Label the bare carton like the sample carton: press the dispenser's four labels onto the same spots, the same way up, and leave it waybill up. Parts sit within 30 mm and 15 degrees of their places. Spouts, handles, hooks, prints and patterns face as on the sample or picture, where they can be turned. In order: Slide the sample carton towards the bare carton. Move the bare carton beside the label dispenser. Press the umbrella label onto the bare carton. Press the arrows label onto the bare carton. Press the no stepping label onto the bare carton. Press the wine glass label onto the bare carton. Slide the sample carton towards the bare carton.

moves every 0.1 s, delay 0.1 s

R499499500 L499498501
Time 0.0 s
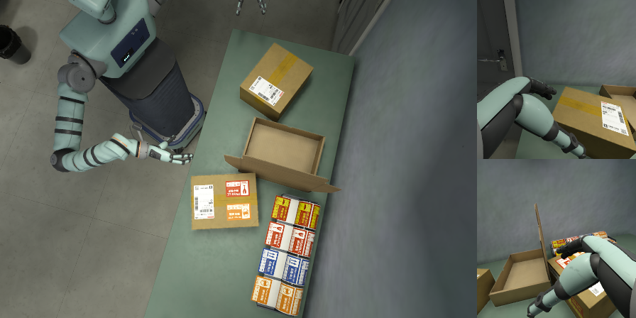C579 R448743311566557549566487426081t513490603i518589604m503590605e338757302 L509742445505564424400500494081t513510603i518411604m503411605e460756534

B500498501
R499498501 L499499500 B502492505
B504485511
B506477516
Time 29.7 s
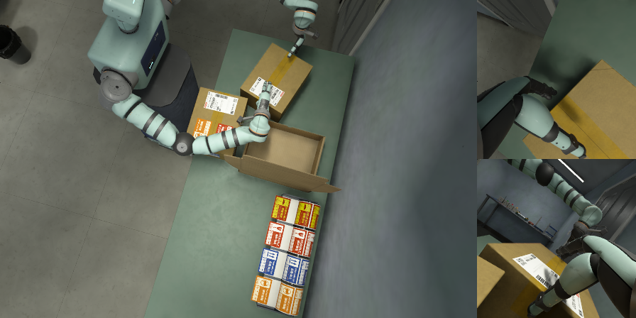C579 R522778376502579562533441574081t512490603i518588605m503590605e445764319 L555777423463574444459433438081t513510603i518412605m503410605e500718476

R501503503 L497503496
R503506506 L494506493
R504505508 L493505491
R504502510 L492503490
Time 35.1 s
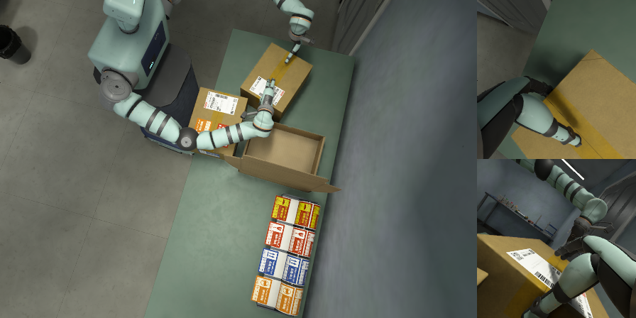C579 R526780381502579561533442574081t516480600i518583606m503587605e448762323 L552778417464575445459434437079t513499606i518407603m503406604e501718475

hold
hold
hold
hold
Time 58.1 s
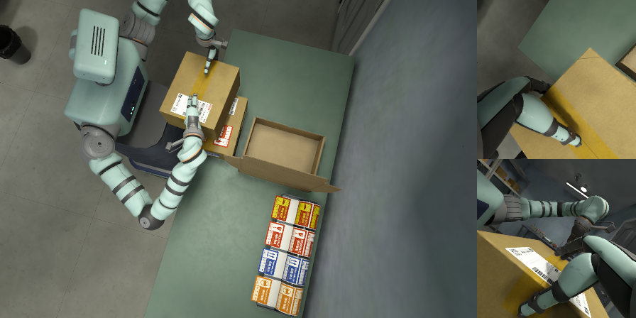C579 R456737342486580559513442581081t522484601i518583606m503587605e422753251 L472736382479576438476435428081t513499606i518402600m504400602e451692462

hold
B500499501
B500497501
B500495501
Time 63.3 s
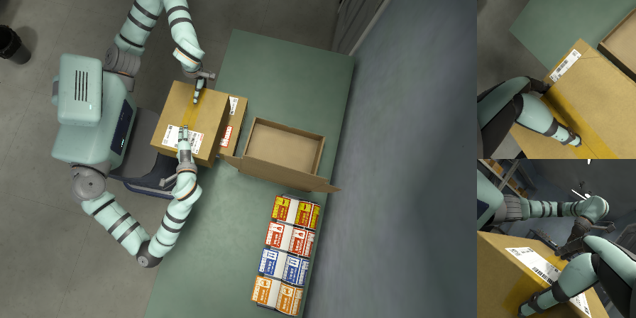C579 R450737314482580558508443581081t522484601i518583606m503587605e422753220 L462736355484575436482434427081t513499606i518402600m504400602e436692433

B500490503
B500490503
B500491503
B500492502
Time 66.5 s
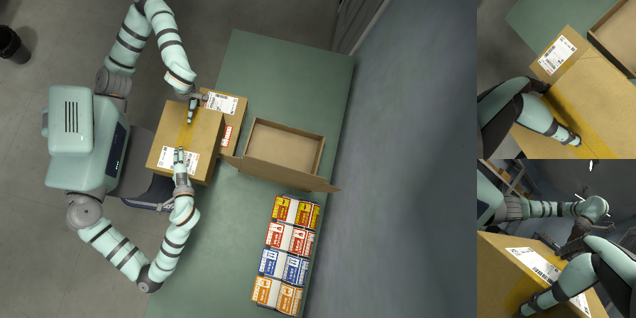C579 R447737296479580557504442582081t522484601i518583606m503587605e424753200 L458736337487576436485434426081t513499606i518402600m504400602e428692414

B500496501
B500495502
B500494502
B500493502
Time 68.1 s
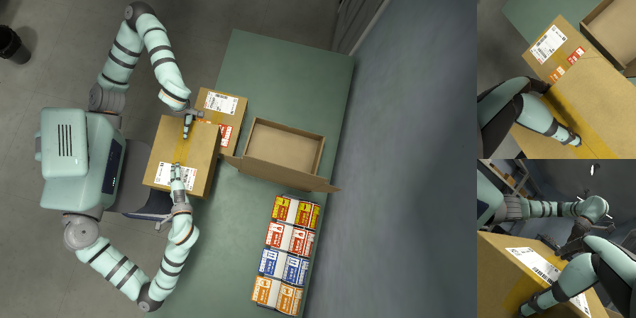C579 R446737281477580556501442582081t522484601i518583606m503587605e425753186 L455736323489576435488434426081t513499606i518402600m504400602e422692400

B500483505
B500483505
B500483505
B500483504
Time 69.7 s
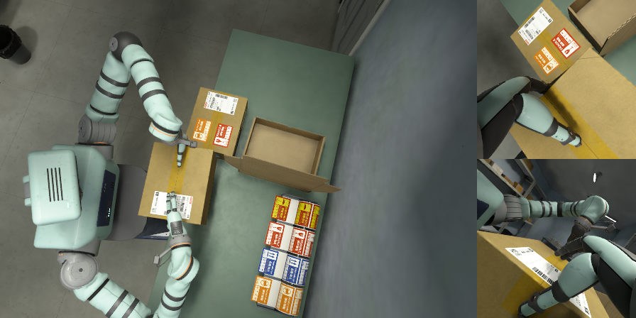C579 R444737257474580555496443582081t522484601i518583606m503587605e429753161 L450736300493576435492434425081t513499606i518402600m504400602e413692374

B500488504
B500488503
B500489503
B500490503
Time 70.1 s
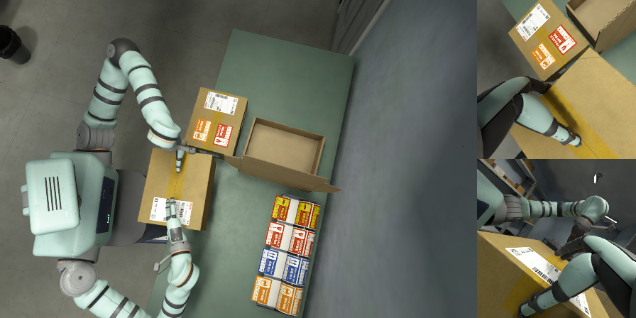C579 R444737253474580555495443582081t522484601i518583606m503587605e430753156 L450736295493575435493434425081t513499606i518402600m504400602e412692369

B500491503
B500491503
B500492502
B500493502
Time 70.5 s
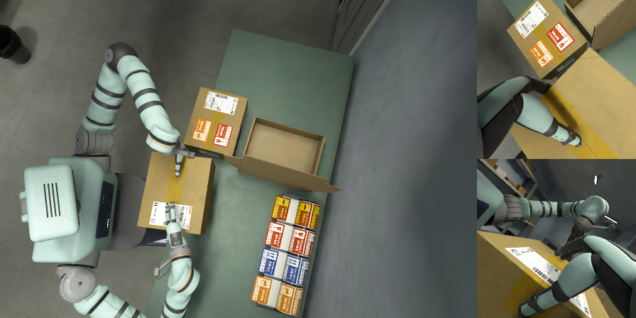C579 R444737250473580554495443582081t522484601i518583606m503587605e431753152 L449736292494576435493434425081t513499606i518402600m504400602e411692365

B500495502
B500496501
B500497500
B500498501
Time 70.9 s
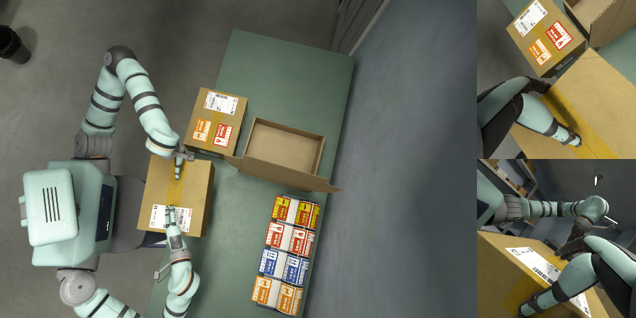C579 R444737248473580554494442582081t522484601i518583606m503587605e431753150 L449736290494576435494434425081t513499606i518402600m504400602e410692363

B500499501
hold
hold
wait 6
R496500498502501500500 L498499488498502500500
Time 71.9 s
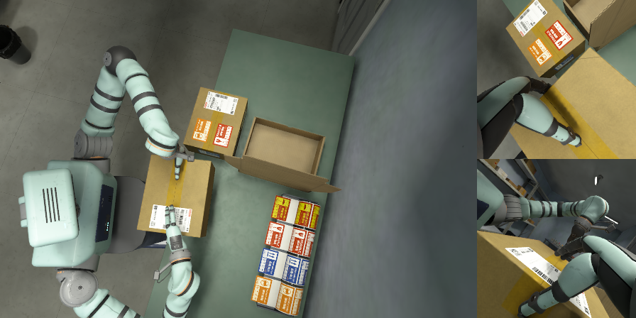C579 R444737247473580554494443582081t522484601i518583606m503587605e432753150 L449736290494576435494434425081t513499606i518402600m504400602e410692362

R494502490502503500500 L499501480498504500500
R492505477502506499500 L500505467498506500500
R489508466502509499500 L501507455498508500500
R487509460502510499500 L501508448498510500500
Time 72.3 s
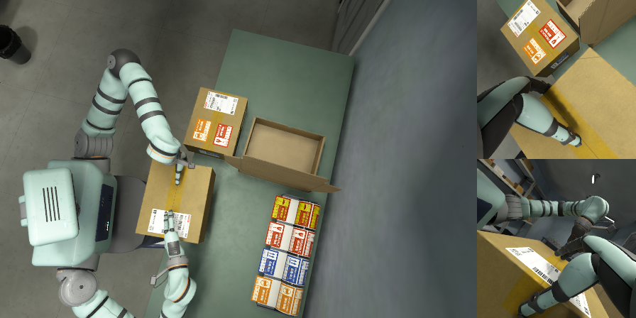C579 R442738242476579556498442582081t522485601i518583606m503587605e426755143 L450737284491576435490435425081t513498606i518402600m504400602e415690358

R486510458501510500500 L500509445497511500500
R486511459501510500500e449509472 L500510446497511500500e527499457
R487511461501510499500e447510477 L500510447497511500500
R487510461501510499500e445508482 L500509447497511500500
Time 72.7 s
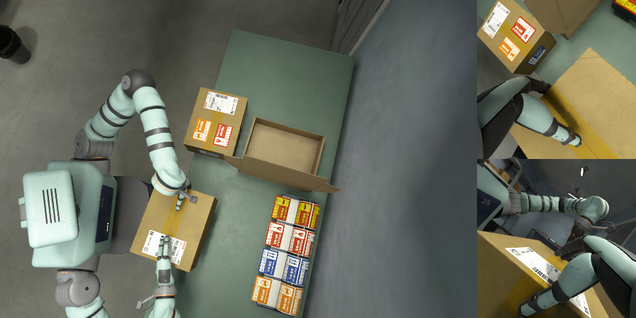C579 R437743222485579559511442581081t522485601i518583606m503587605e404757128 L451742262481576438479435427081t513498606i518402600m504400602e427689341

R488510461501510500500e447510488 L500509446497511500500
R488511462501510500500e450514494 L499510446497510500500
R488512463501510499500e453517499 L499512447497510501500
R490516465501509499500 L499515449497510501500
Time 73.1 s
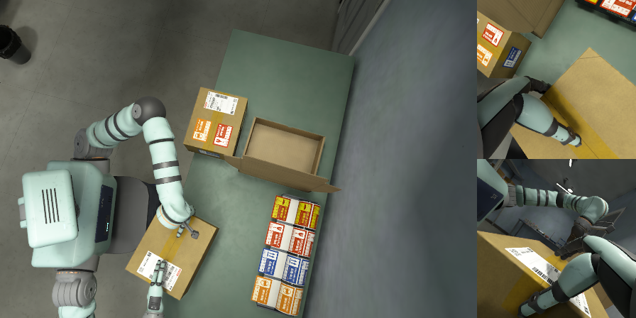C579 R433748203494579561524442578081t522484601i518583606m503587605e379761121 L453747240471576442467435432081t513498606i518402600m504400602e435690320

R492521469500508499500 L499520453497509500500
R494527473500507499500 L499526458497508500500
R495532477501507499500 L498531463497506501500
R497535482501505500500 L498535469497505501500
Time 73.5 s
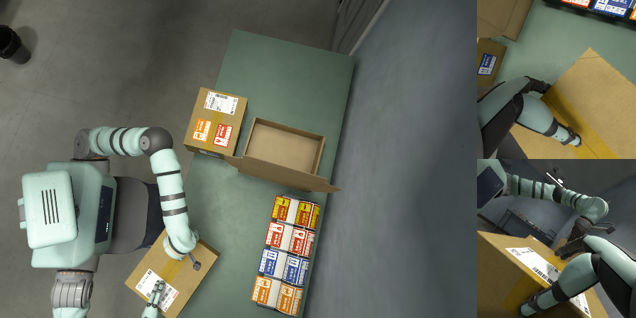C579 R429758187503579561534442574081t522485601i518583606m503587605e360768123 L455757221463576446458435437081t513498606i518402600m504400602e440697301

R498536487500504500500 L497536475498504500500
R499534494 L496534485
R500530501e494512507 L495530493497501501500
R500522505e498512506 L495521497
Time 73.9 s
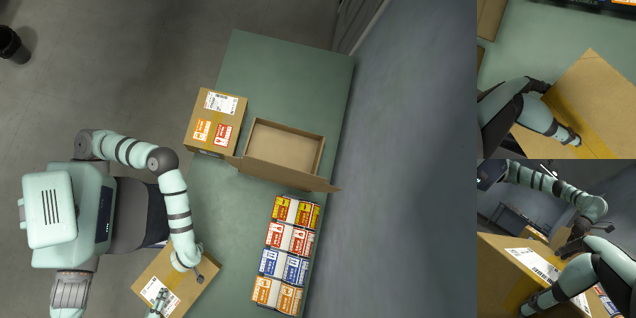C579 R428774179506579561539442571081t522485601i518583606m503587605e350773127 L456773212460576448454435439081t513498606i518402600m504400602e442708291

R500514505 L495513497
R500508504 L494509497
R500505504 L494506497
R501502505 L494504497
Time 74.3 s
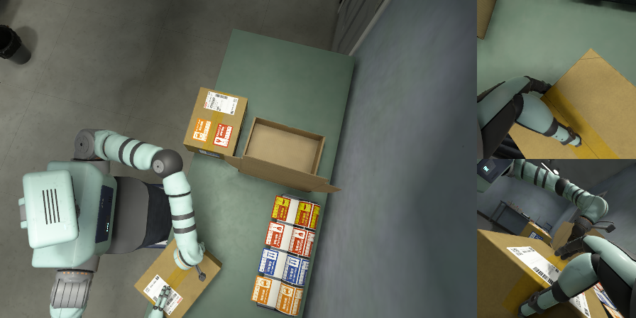C579 R428782179506579561539442572081t522485601i518583606m503587605e348776129 L456781212460576448454434440081t513498606i518403601m504401602e444712290

R502500505
hold
hold
hold
hold
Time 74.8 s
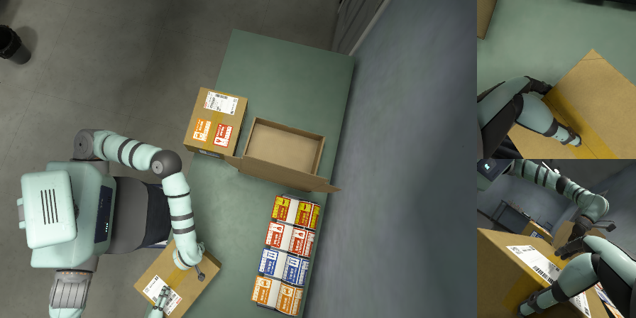C579 R428783179505580560539443572081t524484601i518583606m503587605e348776129 L456781212461576448454435440081t513498606i518405602m504403603e444712290

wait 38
R500501503t493509503i500504499 L498501499
R497502500t489506502i500507498m500503500 L500501502t500502500i499510504m500510503
R494500496t487507502 L503501506t500507498i500507503m500508502
R491497492501500498500i500503499 L506500509t500511497i500503501m500505501
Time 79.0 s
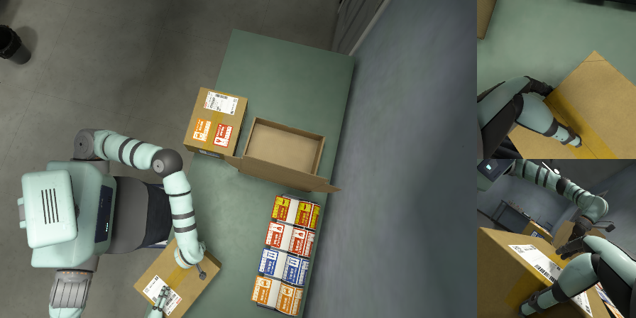C579 R427783178506579561539442572081t521486602i518588605m503588606e347776129 L457782213460576448454434440079t513500606i518409604m504407605e444713291

R489491490t488507502 L508494511t500509497m500502500
R489487490t494504501 L508488512
R493491495t501499500 L504490509
Rt505497500 L501496504t500501500
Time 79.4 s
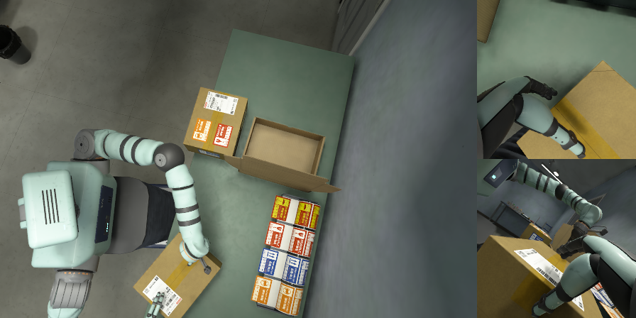C579 R423780173507579561538441571081t508492604i518589604m503589605e343774129 L460779217459574447455433441081t513510603i518414605m504411605e445712295

hold
hold
hold
R499498501
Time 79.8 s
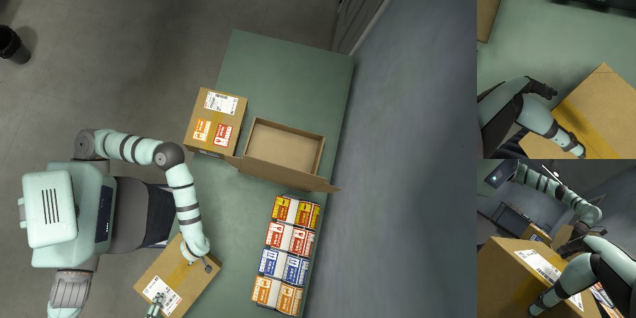C579 R423780173507579561538441571081t512489603i518589604m503589605e343774129 L461779217459574447455433441081t513510603i518414605m504411605e445712296

L499498503
R499498502
L499499502
hold
hold
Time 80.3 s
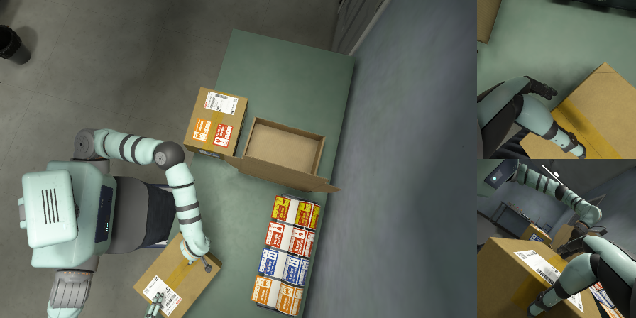C579 R423780173507579561538441571081t513489603i518589604m503589605e343774129 L461779218459574447455433441081t513510603i518413605m504411605e445712296

hold
R502483497505502496500t500507501i500492501m500495500 L501493510494501500500t500493501i500505500m500506500
R506466493510505492500 L504488518488501500500t500487501i500510500m500512500
R512453493514508489500i500493501 L507484525481501500500t500487501i500509500m500513500
R519445493517511486500i500495500m500496500 L509482528475502500500t500490500i500506498m500513500
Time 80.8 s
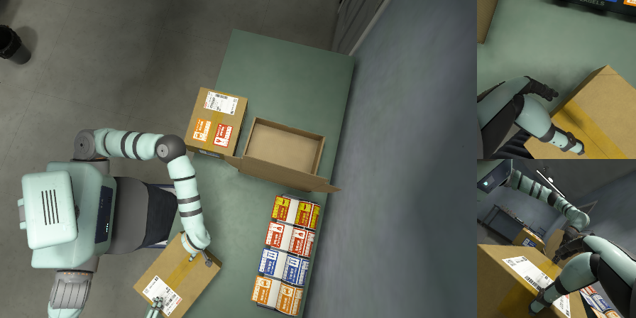C579 R425773171514573567537434565078t513494604i518582605m503586605e343776130 L462777221459569441454428448073t513504604i518419607m504417605e446712304

R526445494520514485500i500495500m500495500e524528511 L509482528471502499500t500492500i500508499m500512500
R532449496521516485500t500501500i500496500e530531513 L509484526469501498500t500491500i500511500m500512500
R540457499521518487500t500502499i500495500m500495500e534528513 L509486522467499498500t500489500i500513500m500510500
R547466502520520489500t500503500i500495500m500495500e535524513 L509488518466497497500t500490500i500505500m500505500
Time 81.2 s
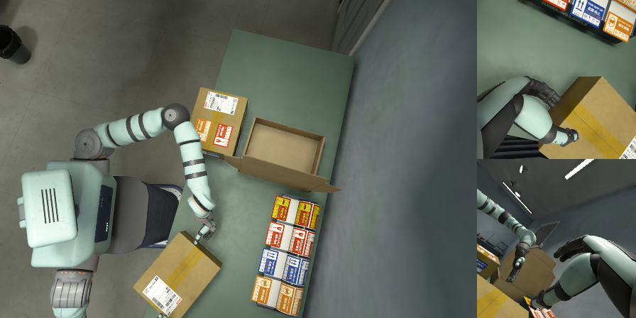C579 R437749169541547578531412537069t513497605i518577605m503581605e353786134 L466768232459540418451414483047t513492605i518431605m504433605e446722333

R553477506519521492500t500503500i500495500m500495500e535520513 L511491515466494497500t500497500i500505500m500503500
R557487510517521496500t500504500i500495500m500495500e535515512 L512494513466491498500t500497500
R559496513514521499500i500495500m500495500 L513497510468488498500t500497499i500504500m500502500
R560504516512520502500t500503500i500495500m500495500 L514499508471485499500t500498500i500501500m500501500
